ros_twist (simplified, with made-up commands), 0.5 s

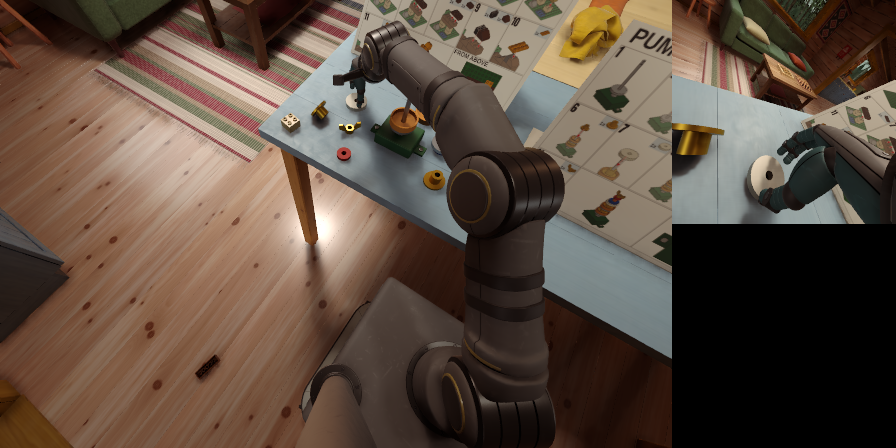R 477 474 810, -1 4 -100, 74 67 2, 44, tips 12 11 105, 20 69 106, 5 66 106. Base. Head 35 66. Camera -11 194 1314, 33 23 -91, 57 -82 0

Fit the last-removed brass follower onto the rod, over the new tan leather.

twist: {linear: {x: -0.034, y: 0.004, z: 0.103}, angular: {x: 0.47, y: 0.19, z: -0.43}}
gripper: {position: 0.039}
thumb: {thumb_x: 0.000, thumb_y: 0.004, thumb_z: -0.002}
index: {index_x: 0.000, index_y: -0.005, index_z: 0.000}
middle: {middle_x: 0.000, middle_y: -0.002, middle_z: 0.000}
cmd_vel: {linear: {x: 0.000, y: 0.000}, angular: {z: 0.000}}
head: {pan: 0.00, tilt: 0.00}
